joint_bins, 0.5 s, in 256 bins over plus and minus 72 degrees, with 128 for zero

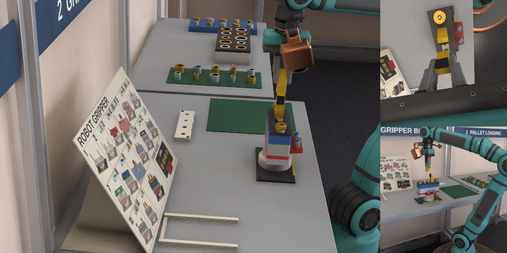R joints -20 -26 107 -1 100 -62, 354 106 252, 0 -1 -100, -99 13 0, 21. Camera 729 1506 798, -9 -90 -43, -100 9 3

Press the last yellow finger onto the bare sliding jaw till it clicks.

127 127 136 128 121 130 1
